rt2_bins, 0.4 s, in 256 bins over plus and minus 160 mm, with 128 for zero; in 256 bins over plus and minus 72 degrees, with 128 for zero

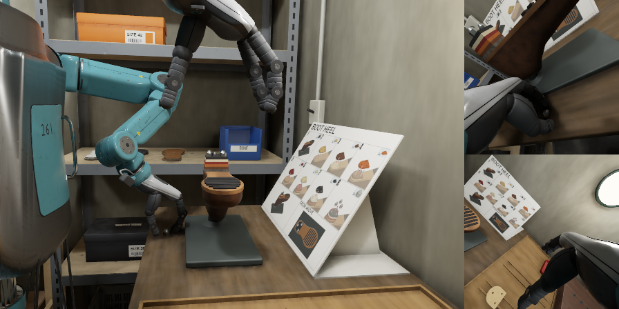R 388 -310 318, 0 0 -100, 100 0 0, 96, tips 15 -12 123, 21 106 124, 4 106 125. L 345 84 15, 0 0 -100, -95 -30 0, 30, tips 15 -23 124, 24 -67 125, 7 -70 125. Base. Camera 308 -702 314, 24 96 -15, 97 -24 2

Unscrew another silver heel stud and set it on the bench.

0 128 128 128 128 128 128 0 128 128 128 128 128 128 128 128 128 128 128 149 128 128 120 211 129 123 127 127 130 128 128 129 127 128 128 128
